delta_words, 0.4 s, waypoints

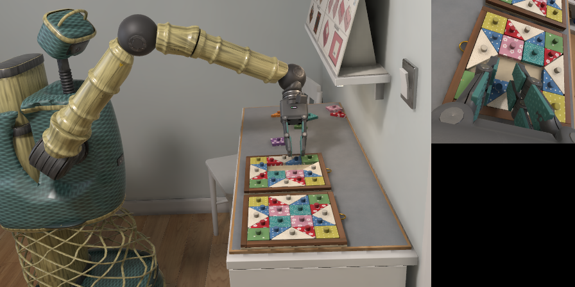R 185 566 1327, -7 73 -68, -100 0 9, 25. Base. Camera 629, -3 37 93, 100 9 0

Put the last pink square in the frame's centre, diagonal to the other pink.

R right 24 up 29 away 47 ccw 11 B500500500
